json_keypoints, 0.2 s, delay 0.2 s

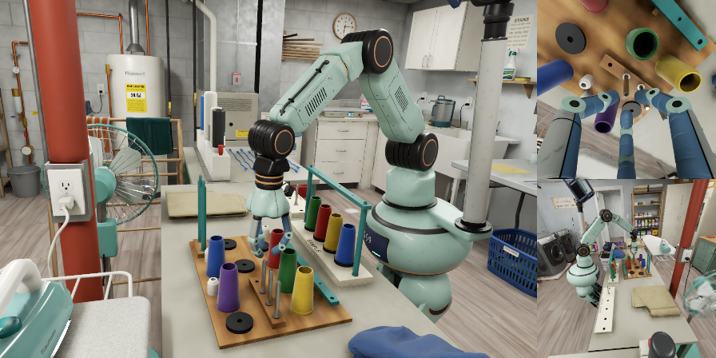R 485 224 140, 0 0 -100, -20 98 0, 25, tips 0 -20 147, 18 10 146, -18 10 146. Base. Camera 683 919 525, -26 -92 -29, -97 25 5
{"arm": {"points": [485.7, 224.8, 259.6, 489.8, 202.2, 139.7, 480.8, 246.6, 139.6], "thumb": [0.0, -20.5, 146.8], "index": [17.9, 10.4, 146.2], "middle": [-18.0, 10.4, 146.2]}, "base": [0.0, 0.0, 0.000]}

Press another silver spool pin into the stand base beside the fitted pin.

{"arm": {"points": [486.5, 224.5, 204.1, 490.4, 203.1, 84.1, 481.9, 245.3, 84.0], "thumb": [0.0, -18.0, 146.8], "index": [16.0, 9.4, 146.2], "middle": [-16.0, 9.5, 146.2]}}
